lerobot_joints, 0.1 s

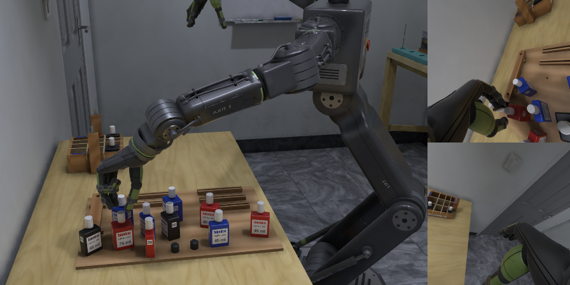R joints 116 10 -80 100 -100 100 -92, 424 52 386, 0 0 -100, 100 0 0, 96, tips 15 -12 123, 21 106 124, 4 106 125, -13 107 122, -28 104 102. L joints 88 95 -106 55 128 -45 -66, 340 757 114, 2 21 -98, -99 11 0, 24, tips 15 -27 125, 24 -67 126, 6 -66 126, -10 -41 66, -21 -39 60. Torso joints 427. Base. Camera -165 1526 611, 33 -87 -37, -93 -36 0
{"right_j1.pos": 115.9, "right_j2.pos": 10.1, "right_j3.pos": -79.8, "right_j4.pos": 99.9, "right_j5.pos": -99.5, "right_j6.pos": 99.9, "right_j7.pos": -91.9, "right_grip.pos": 100, "right_thumb_x.pos": 15.0, "right_thumb_y.pos": -12.0, "right_thumb_z.pos": 123.1, "right_index_x.pos": 21.1, "right_index_y.pos": 105.7, "right_index_z.pos": 124.2, "right_middle_x.pos": 4.0, "right_middle_y.pos": 106.3, "right_middle_z.pos": 125.3, "right_ring_x.pos": -12.5, "right_ring_y.pos": 106.7, "right_ring_z.pos": 121.6, "right_little_x.pos": -28.1, "right_little_y.pos": 104.4, "right_little_z.pos": 102.2, "left_j1.pos": 87.8, "left_j2.pos": 95.0, "left_j3.pos": -105.7, "left_j4.pos": 55.2, "left_j5.pos": 128.2, "left_j6.pos": -44.8, "left_j7.pos": -66.2, "left_grip.pos": 25, "left_thumb_x.pos": 14.6, "left_thumb_y.pos": -27.4, "left_thumb_z.pos": 124.5, "left_index_x.pos": 24.2, "left_index_y.pos": -66.7, "left_index_z.pos": 125.5, "left_middle_x.pos": 6.4, "left_middle_y.pos": -66.2, "left_middle_z.pos": 125.9, "left_ring_x.pos": -9.8, "left_ring_y.pos": -40.6, "left_ring_z.pos": 66.0, "left_little_x.pos": -21.2, "left_little_y.pos": -38.8, "left_little_z.pos": 59.5, "t1.pos": 426.9, "forward.pos": 0.0, "left.pos": 0.0, "turn_left.pos": 0.0}

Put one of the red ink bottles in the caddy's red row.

{"right_j1.pos": 115.9, "right_j2.pos": 10.0, "right_j3.pos": -79.8, "right_j4.pos": 99.8, "right_j5.pos": -99.5, "right_j6.pos": 99.8, "right_j7.pos": -92.0, "right_grip.pos": 100, "right_thumb_x.pos": 14.9, "right_thumb_y.pos": -12.0, "right_thumb_z.pos": 123.1, "right_index_x.pos": 21.1, "right_index_y.pos": 105.6, "right_index_z.pos": 124.3, "right_middle_x.pos": 3.9, "right_middle_y.pos": 106.3, "right_middle_z.pos": 125.3, "right_ring_x.pos": -12.6, "right_ring_y.pos": 106.7, "right_ring_z.pos": 121.6, "right_little_x.pos": -28.2, "right_little_y.pos": 104.3, "right_little_z.pos": 102.2, "left_j1.pos": 86.9, "left_j2.pos": 94.6, "left_j3.pos": -107.4, "left_j4.pos": 55.1, "left_j5.pos": 131.1, "left_j6.pos": -43.2, "left_j7.pos": -67.1, "left_grip.pos": 25, "left_thumb_x.pos": 14.7, "left_thumb_y.pos": -27.1, "left_thumb_z.pos": 124.5, "left_index_x.pos": 24.2, "left_index_y.pos": -66.7, "left_index_z.pos": 125.5, "left_middle_x.pos": 6.4, "left_middle_y.pos": -66.3, "left_middle_z.pos": 125.9, "left_ring_x.pos": -9.8, "left_ring_y.pos": -40.7, "left_ring_z.pos": 66.2, "left_little_x.pos": -20.9, "left_little_y.pos": -38.8, "left_little_z.pos": 59.5, "t1.pos": 426.9, "forward.pos": 0.1, "left.pos": 0.0, "turn_left.pos": 0.0}
